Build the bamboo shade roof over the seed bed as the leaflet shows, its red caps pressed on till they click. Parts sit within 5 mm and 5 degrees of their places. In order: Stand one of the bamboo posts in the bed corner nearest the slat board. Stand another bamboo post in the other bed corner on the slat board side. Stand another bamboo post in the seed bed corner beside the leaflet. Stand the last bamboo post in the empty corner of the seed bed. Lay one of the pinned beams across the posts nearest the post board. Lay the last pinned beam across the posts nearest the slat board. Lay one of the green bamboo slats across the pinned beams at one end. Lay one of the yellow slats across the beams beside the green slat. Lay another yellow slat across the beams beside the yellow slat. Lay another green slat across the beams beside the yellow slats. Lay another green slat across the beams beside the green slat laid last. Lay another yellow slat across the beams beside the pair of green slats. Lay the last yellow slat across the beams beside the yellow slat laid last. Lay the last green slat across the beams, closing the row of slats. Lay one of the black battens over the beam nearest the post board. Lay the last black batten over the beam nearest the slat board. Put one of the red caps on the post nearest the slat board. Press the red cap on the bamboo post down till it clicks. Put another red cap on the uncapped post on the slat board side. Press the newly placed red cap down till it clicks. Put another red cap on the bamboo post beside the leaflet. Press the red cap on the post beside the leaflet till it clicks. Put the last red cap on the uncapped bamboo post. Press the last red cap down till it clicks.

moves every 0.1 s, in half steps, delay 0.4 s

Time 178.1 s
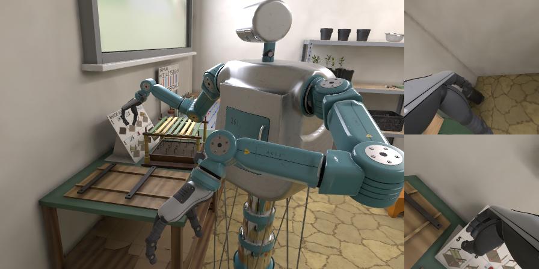C519 R406610603502600499402502518021t515529625i521565626m504565626e495587589 L486605373500600500581500559096t515512623i521394624m504394625e576558364

R447586404
R450586406502500501500
R453586410
R463576425
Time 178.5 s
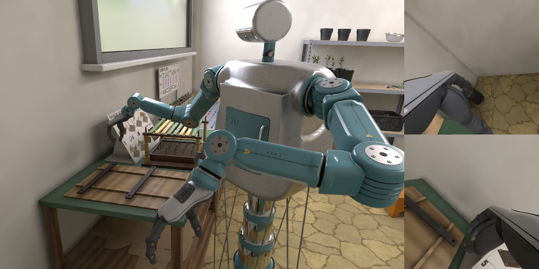C519 R395624585502600499402502518021t515529625i521565626m504565626e487592580 L486605373500600500581500559096t515512623i521394624m504394625e576558364

R475558451
R487538474499502502500
R495522493
R501512498
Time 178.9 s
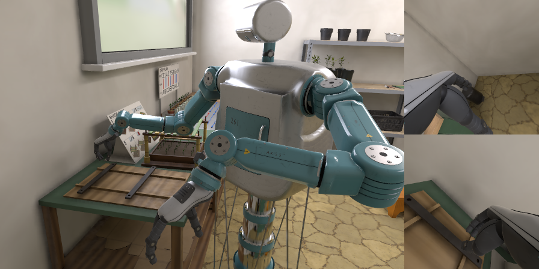C519 R383644563501600500402501519021t515529625i521565626m504565626e479596566 L486605373500600500581500559096t515512623i521394624m504394625e576558364

R500504500
hold
hold
hold
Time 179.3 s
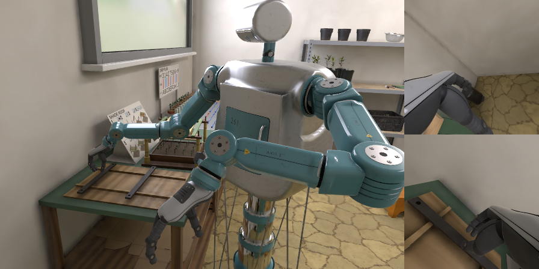C519 R379653556500600500402500520021t515529625i521565626m504565626e475598559 L486605373500600500581500559096t515512623i521394624m504394625e576558364

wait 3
R500520500t500497500i500502500m500503500
R499538497
R499538497
R501524498
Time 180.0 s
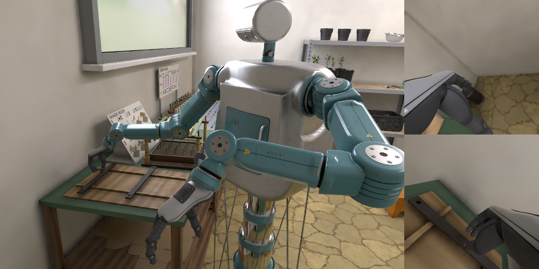C519 R379653556500600500402500520021t515529625i521565626m504565626e475598559 L486605373500600500581500559096t515512623i521394624m504394625e576558364

R500512500
R500506500
hold
R500502500
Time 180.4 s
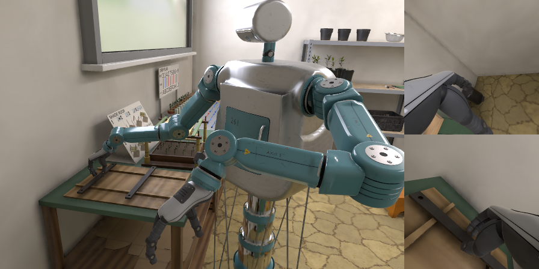C519 R379659555500600500402500520026t515526625i521567626m504567626e474598557 L486605373500600500581500559096t515512623i521394624m504394625e576558364

hold
hold
hold
Rt501509500i500495500m499495501
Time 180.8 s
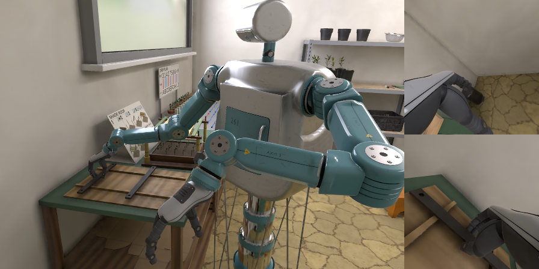C519 R379660555500600500402500520026t515526625i521567626m504567626e474598556 L486605373500600500581500559096t515512623i521394624m504394625e576558364

Rm499493499
Rt501510500i500494500m500493499
Rt501513498i500493499m501491497
Rt501516496i501492498m501491496
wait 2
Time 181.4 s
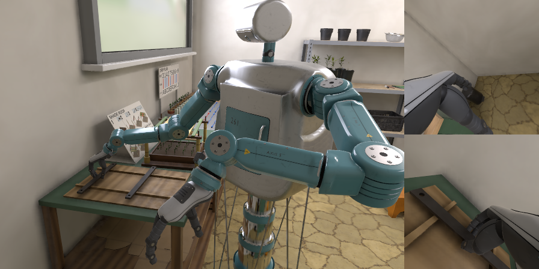C519 R379660555500600500402500520020t515529626i522565626m503565626e474598556 L486605373500600500581500559096t515512623i521394624m504394625e576558364

Rm500492497
hold
hold
R501474498
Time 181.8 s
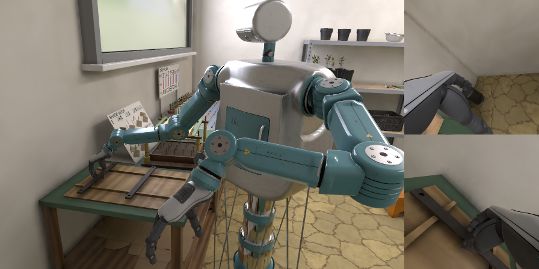C519 R379660555500600500402500520019t515530626i523564626m504564626e474598556 L486605373500600500581500559096t515512623i521394624m504394625e576558364

R506446501
R524414514502502501500
R546398529500504500500
R561390538500506500500
R568390542500508500500
R572390547501508498500
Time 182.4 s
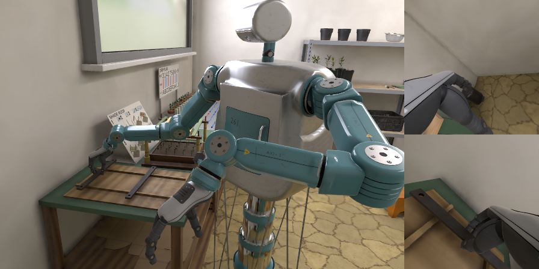C519 R380653556500600500402500520019t515530626i523564626m504564626e475598558 L486605373500600500581500559096t515512623i521394624m504394625e576558364

R574392552499510497500
R572394558499512497500
R572398563498514499500
R572406572500518500500
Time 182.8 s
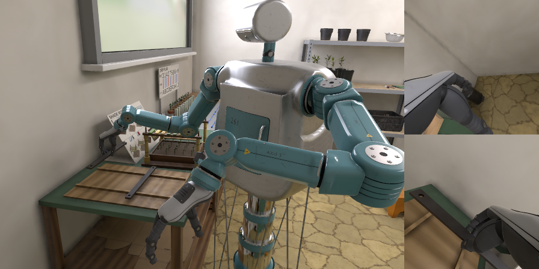C519 R391634562499600500403499524019t515530626i523564626m504564626e486598569 L486605373500600500581500559096t515512623i521394624m504394625e576558364

R570414582501522498500
R564432600501526498500
R558454615501532498500
R558480624501540498500
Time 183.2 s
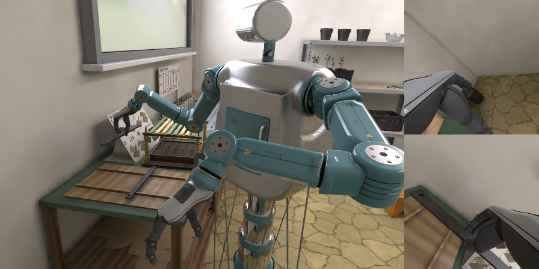C519 R408609576499600500406499533019t515530626i523564626m504564626e493596578 L486605373500600500581500559096t515512623i521394624m504394625e576558364

R558496627500544500500
R563506627500548500500
R569508624501550498500e531496514
R576510620501552498500e531494514
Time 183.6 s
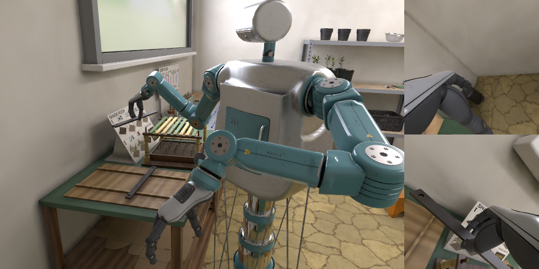C519 R421597597500600500414500551019t515530626i523564626m504564626e498593584 L486605373500600500581500559096t515512623i521394624m504394625e576558364

R579510618500552500500
R583510616502552501500
R585510612503554499500
R586510610501554498500
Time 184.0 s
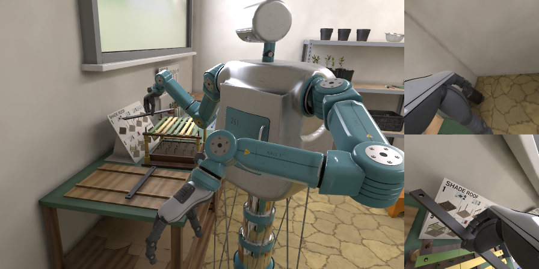C519 R434598622500600500436500577019t515530626i523564626m504564626e504593586 L486605373500600500581500559096t515512623i521394624m504394625e576558364

R588510611501552498500
R590512608502552501500e510476522
R587512601502552501500e509472524
R568518581503542499500
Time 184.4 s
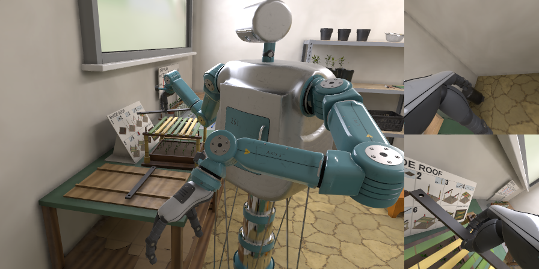C519 R451600646500600500469500595019t515530626i523564626m504564626e509591588 L486605373500600500581500559096t515512623i521394624m504394625e576558364

R547522558501528498500
R524520530501514498500
R510516511503506499500
R503510502
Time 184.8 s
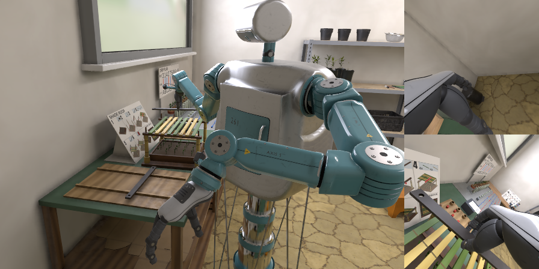C519 R467601665499600500501500600019t515530626i523564626m504564626e510586592 L486605373500600500581500559096t515512623i521394624m504394625e576558364

R502506501
hold
hold
hold
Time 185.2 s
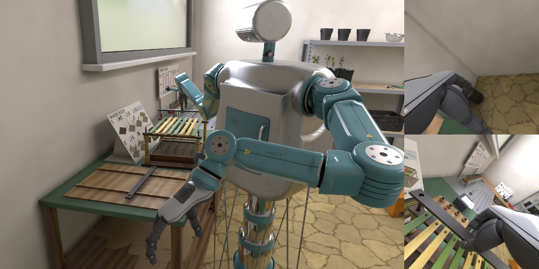C519 R473606673500600500514499599019t515530626i523564626m504564626e510585594 L486605373500600500581500559096t515512623i521394624m504394625e576558364

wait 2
R502510501499500502500
R503520499498500503500
R503522499498500503500
R502518501
R500516500499500502500
